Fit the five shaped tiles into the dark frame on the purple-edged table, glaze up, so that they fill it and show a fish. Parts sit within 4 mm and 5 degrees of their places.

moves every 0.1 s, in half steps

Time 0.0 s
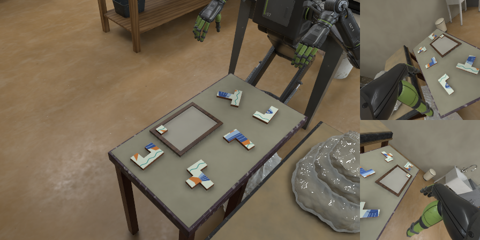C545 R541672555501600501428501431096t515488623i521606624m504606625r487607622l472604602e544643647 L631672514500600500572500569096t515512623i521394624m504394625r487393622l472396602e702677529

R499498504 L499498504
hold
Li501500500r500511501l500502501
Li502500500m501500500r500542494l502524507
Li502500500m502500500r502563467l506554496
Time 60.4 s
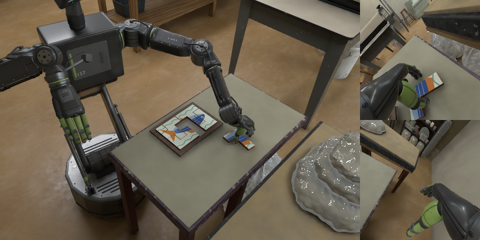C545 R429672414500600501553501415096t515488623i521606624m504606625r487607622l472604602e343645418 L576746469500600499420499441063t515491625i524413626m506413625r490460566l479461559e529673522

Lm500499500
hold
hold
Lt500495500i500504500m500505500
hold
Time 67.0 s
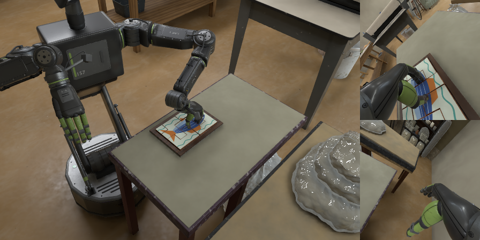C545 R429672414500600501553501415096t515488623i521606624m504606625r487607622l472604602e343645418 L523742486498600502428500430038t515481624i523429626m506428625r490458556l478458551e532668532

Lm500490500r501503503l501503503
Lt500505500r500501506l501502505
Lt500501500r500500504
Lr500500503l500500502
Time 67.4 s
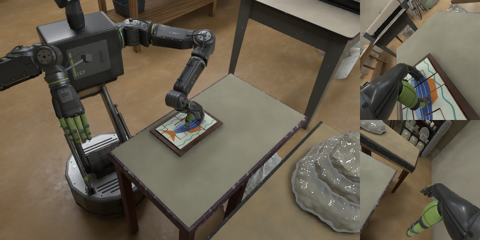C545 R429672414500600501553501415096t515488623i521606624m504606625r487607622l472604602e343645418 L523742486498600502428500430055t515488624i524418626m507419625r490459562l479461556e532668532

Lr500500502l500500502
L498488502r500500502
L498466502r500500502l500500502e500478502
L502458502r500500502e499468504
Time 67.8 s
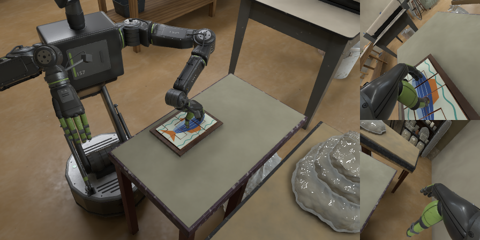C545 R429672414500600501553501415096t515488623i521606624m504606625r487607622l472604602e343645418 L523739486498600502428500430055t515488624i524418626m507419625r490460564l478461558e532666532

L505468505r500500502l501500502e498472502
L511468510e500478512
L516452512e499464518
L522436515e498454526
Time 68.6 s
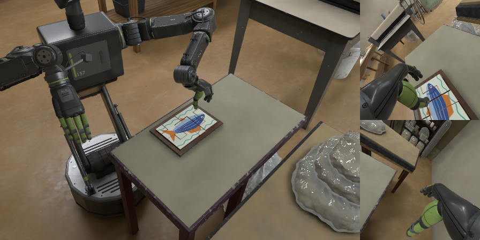C545 R429672414500600501553501415096t515488623i521606624m504606625r487607622l472604602e343645418 L531713491498600502428500430055t515488624i524418626m507419625r490460566l479461560e531648543

L511452508e492470513
L505470505
L501486504
hold
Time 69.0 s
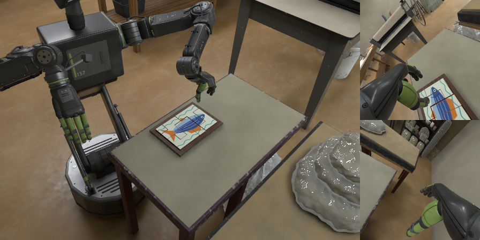C545 R429672414500600501553501415096t515488623i521606624m504606625r487607622l472604602e343645418 L533707492498600502428500430055t515488624i524418626m507419625r490460566l479461560e530644546

hold
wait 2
L498500500
hold
hold
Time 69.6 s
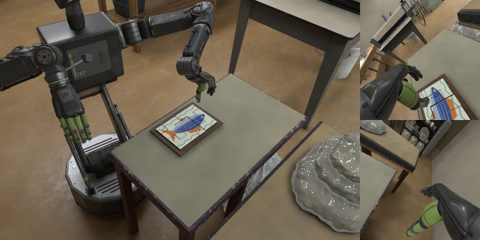C545 R429672414500600501553501415096t515488623i521606624m504606625r487607622l472604602e343645418 L533707492498600502428500430055t515488624i524418626m507419625r490460566l479461560e530644546

hold
hold
hold
hold
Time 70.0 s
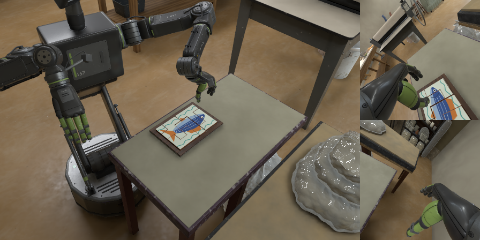C545 R429672414500600501553501415096t515488623i521606624m504606625r487607622l472604602e343645418 L533707492498600502428500430055t515488624i524418626m507419625r490460566l479461560e530644546

hold
hold
hold
hold
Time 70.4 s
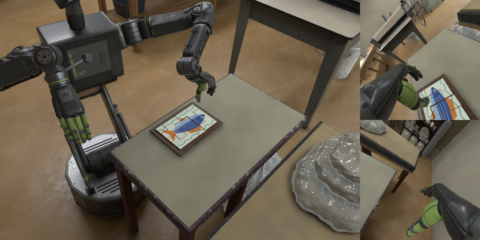C545 R429672414500600501553501415096t515488623i521606624m504606625r487607622l472604602e343645418 L533707492498600502428500430055t515488624i524418626m507419625r490460566l479461560e530644546

done
